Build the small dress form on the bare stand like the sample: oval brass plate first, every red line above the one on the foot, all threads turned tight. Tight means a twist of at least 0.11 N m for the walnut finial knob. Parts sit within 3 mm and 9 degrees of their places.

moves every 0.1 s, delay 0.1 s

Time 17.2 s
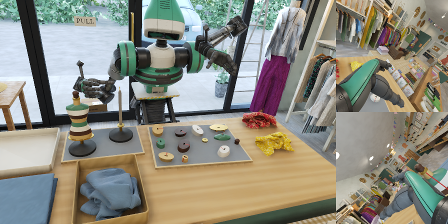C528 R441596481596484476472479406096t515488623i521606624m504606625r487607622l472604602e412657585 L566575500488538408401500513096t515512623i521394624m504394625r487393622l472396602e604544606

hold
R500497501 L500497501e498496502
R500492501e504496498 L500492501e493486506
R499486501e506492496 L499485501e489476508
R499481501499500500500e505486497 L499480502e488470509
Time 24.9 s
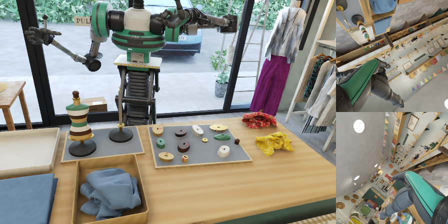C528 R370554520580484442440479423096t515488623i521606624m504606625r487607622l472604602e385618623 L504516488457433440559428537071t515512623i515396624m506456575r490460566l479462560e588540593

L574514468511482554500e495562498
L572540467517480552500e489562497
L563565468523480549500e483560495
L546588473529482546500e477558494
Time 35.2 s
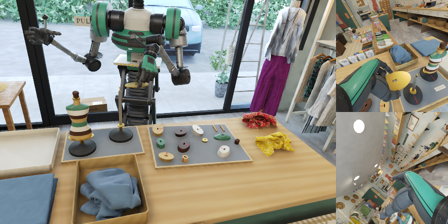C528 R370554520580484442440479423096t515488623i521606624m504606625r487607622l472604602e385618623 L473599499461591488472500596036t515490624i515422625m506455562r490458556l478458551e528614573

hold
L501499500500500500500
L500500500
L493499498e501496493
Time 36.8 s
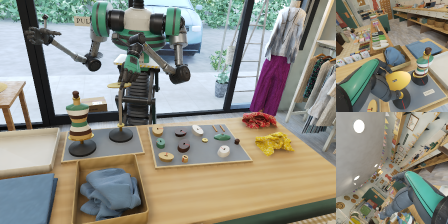C528 R370554520580484442440479423096t515488623i521606624m504606625r487607622l472604602e385618623 L455600495461591488471500596036t515490624i515422625m506455562r490458556l478458551e525607561

L501504500
L501504501
L500503501
L500503500
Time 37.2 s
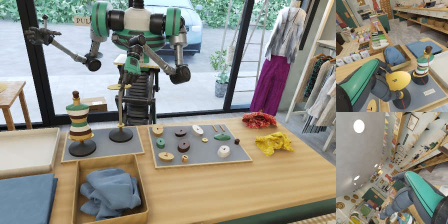C528 R370554520580484442440479423096t515488623i521606624m504606625r487607622l472604602e385618623 L455602495461591488471500596036t515490624i515422625m506455562r490458556l478458551e526607562

L500502500
hold
hold
L500506500
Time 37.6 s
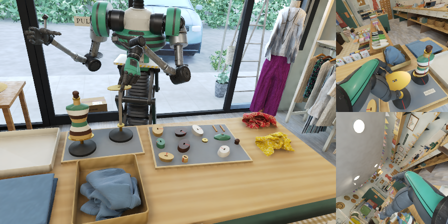C528 R370554520580484442440479423096t515488623i521606624m504606625r487607622l472604602e385618623 L455603495461591488471500596036t515490624i515422625m506455562r490458556l478458551e526608562

L500514500
L500519501
L500523500
L501533500t503476497r500499499
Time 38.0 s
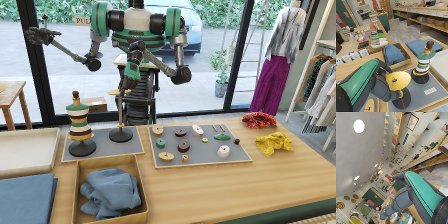C528 R370554520580484442440479423096t515488623i521606624m504606625r487607622l472604602e385618623 L455609495461591488471500596036t514490624i515422625m506455562r490458556l478458551e527609565

L500542500
L500549500e512508517
L500553500
L501553500
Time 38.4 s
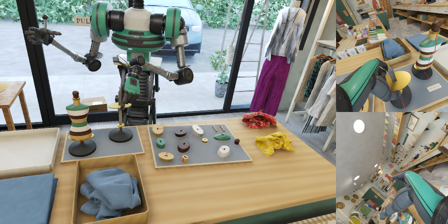C528 R370554520580484442440479423096t515488623i521606624m504606625r487607622l472604602e385618623 L455628495461591488471500596037t515490624i515422625m506455562r490457556l478458551e531613572

L501549500
L500539500
L500528500
L500518500
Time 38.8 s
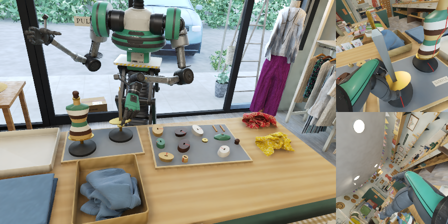C528 R370554520580484442440479423096t515488623i521606624m504606625r487607622l472604602e385618623 L455648495461591488471500596037t516490624i515422625m506455562r490457556l478458551e532615578

L500511500
L500505500
hold
hold
Lt500488499i501511499
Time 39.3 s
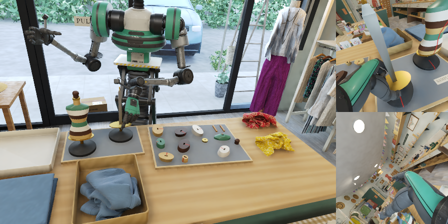C528 R370554520580484442440479423096t515488623i521606624m504606625r487607622l472604602e385618623 L455652495461591488471500596037t516490624i515422625m506455562r490457556l478458551e532616580

L500501500499500501500t499500500i499500500
Lt500501500i500499500
L502500500500500501500t500501500i500499500
L508496502t500502500i500498500e510497500
L514490504t500502500i500498500
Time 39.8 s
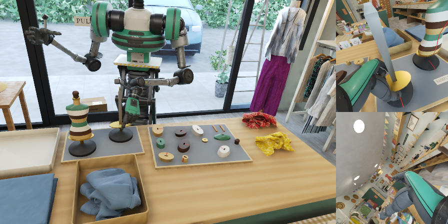C528 R370554520580484442440479423096t515488623i521606624m504606625r487607622l472604602e385618623 L455652495459591487471500596040t516492624i514420625m506455562r490457556l478458551e533616580

L520486505t500507500i501490500m500501504r500501504l500501503
L523485506500502500500t500511500i501486500m500501506
L522488502500508500500t499511500i500486500m500500506r500502507l501502506
L520492496500515500500t500506500m500500506
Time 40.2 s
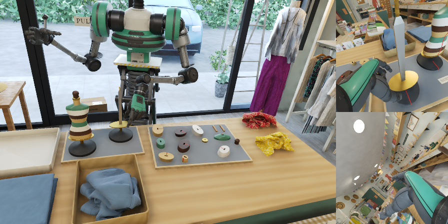C528 R370554520580484442440479423096t515488623i521606624m504606625r487607622l472604602e385618623 L463647497459590488472500596051t515499625i515410625m506456566r490458559l478459553e541614582

L521496489500523499500m500500506r500500503l500500503
L524499484500529499500i500499500r500500502l500500502
L527501483501531500500r500500502l500500502
L527502485501532500500m500500501
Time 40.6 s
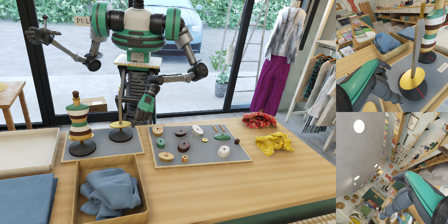C528 R370554520580484442440479423096t515488623i521606624m504606625r487607622l472604602e385618623 L472645494459591501503500600061t515505625i515402625m506456573r490459564l478460558e555605578

L526503489500532500500r500500502
L524505493499532500500
L522506499500532500500
L519506505500533500500
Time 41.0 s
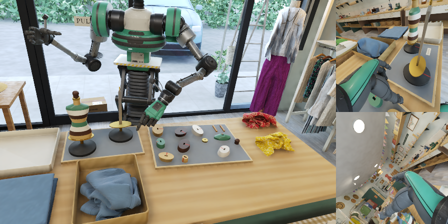C528 R370554520580484442440479423096t515488623i521606624m504606625r487607622l472604602e385618623 L484647490464591520549500587061t515505625i515402625m506456574r490459566l479461559e562594569

L517507512499533500500
L516508517499533500500
L514509522500533500500
L512510524500531500500
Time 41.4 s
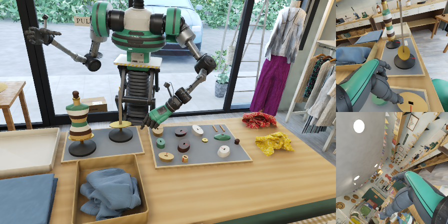C528 R370554520580484442440479423096t515488623i521606624m504606625r487607622l472604602e385618623 L492650495478591534584500554061t515505625i515402625m506456574r490459566l479461559e559593564

L510510524500527500500
L509510521500522499500
L507509516500515499500
L505507510500508500500
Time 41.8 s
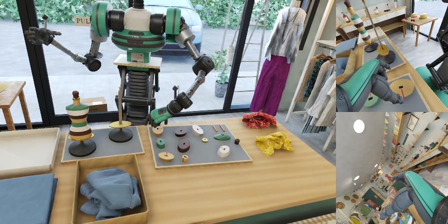C528 R370554520580484442440479423096t515488623i521606624m504606625r487607622l472604602e385618623 L497655506493591540599500517061t515505625i515402625m506456574r490459566l479461559e556593562

L503504504500503500500
L501502501
hold
hold
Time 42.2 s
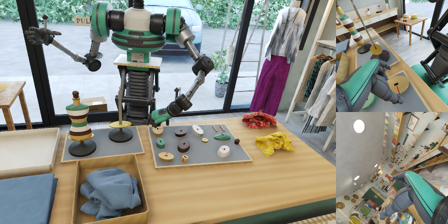C528 R370554520580484442440479423096t515488623i521606624m504606625r487607622l472604602e385618623 L499657508496591540600500510061t515505625i515402625m506456574r490459566l479461559e556594562

L501509501t499498500i500503500
L502517501t499492500i500508500
L502520501t500489500i501512500
L501517500500501500500t500490500i500511500
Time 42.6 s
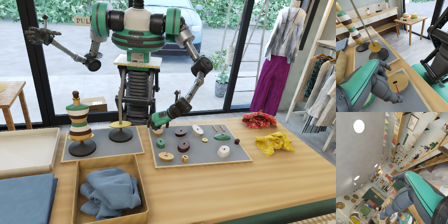C528 R370554520580484442440479423096t515488623i521606624m504606625r487607622l472604602e385618623 L499661508496591541600500510053t515500625i515408625m506456574r490459566l479461559e555595562

L500511500t500490500i500512500
L500503500t500490500i500512500
Lt500490500i500512500
Lt500502500i500501500
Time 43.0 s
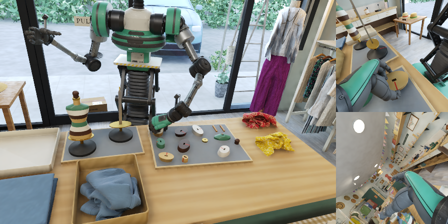C528 R370554520580484442440479423096t515488623i521606624m504606625r487607622l472604602e385618623 L499665509496591541600500509036t515489625i515421626m506456574r490459566l479461559e552596561

Lt501495499i501506499m500500499r500500499
Lt501487499i501513498m500500497r500500497l500500497
Lt501482498i502516497l501500497
Lm500500497r500500497
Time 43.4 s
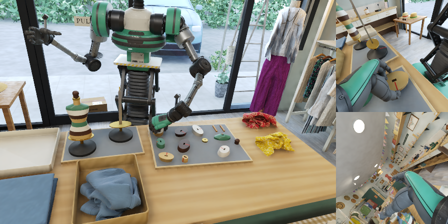C528 R370554520580484442440479423096t515488623i521606624m504606625r487607622l472604602e385618623 L500665509496591541600500509035t515490624i515422625m506456572r490459564l478460558e552596562

Lt501481498i502518497m500500497r500500497l501499498
Lm500500497l500500498
L500498500m500500497r500500497l500500498
L500491500m500500497r500500497l500500498
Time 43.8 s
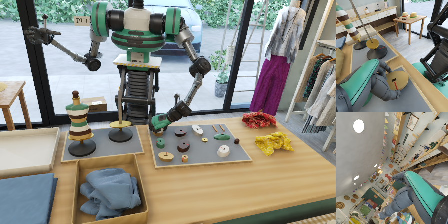C528 R370554520580484442440479423096t515488623i521606624m504606625r487607622l472604602e385618623 L500665509496591541600500509035t515489625i515423625m506456568r490459561l479460555e552596562

L500483499500499500500
L501476497500493500500m500500497r499499497l500499498
L502471493500487500500
L501466486500479500500e522488509
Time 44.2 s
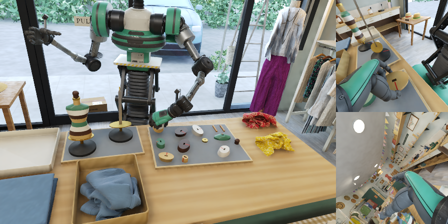C528 R370554520580484442440479423096t515488623i521606624m504606625r487607622l472604602e385618623 L500657507494591540599500516035t515489625i515423625m506456565r490459558l479459552e556594563

L500461480500473500500m500499498r500499499l500499499
L499458478500469501500
L496458479501468501500
L494458483501467501500
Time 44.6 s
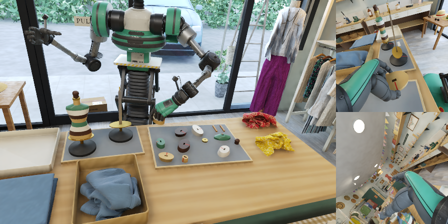C528 R370554520580484442440479423096t515488623i521606624m504606625r487607622l472604602e385618623 L499641499478592534584500554035t515489625i515423625m506455563r490458557l478458551e565589567

L491458488500467500500
L488459494500467500500
L485459498500467500500
L482460504501466501500
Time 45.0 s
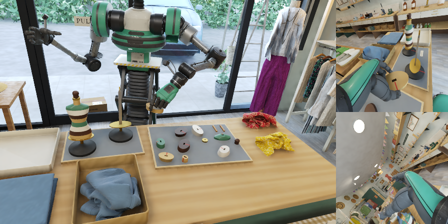C528 R370554520580484442440479423096t515488623i521606624m504606625r487607622l472604602e385618623 L494623494465592520549500587035t515489625i515423625m506455563r490458557l478458551e573582572

L478461509501466501500
L474462512500467501500
L471464514500468500500
L470470514500472500500
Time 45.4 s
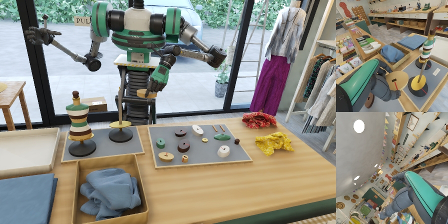C528 R370554520580484442440479423096t515488623i521606624m504606625r487607622l472604602e385618623 L484606497460591501502500600035t515489625i515423625m506455563r490458557l478458551e573581571

L470476512500477501500
L475484506501485500500
L482491502501493500500
L490497500
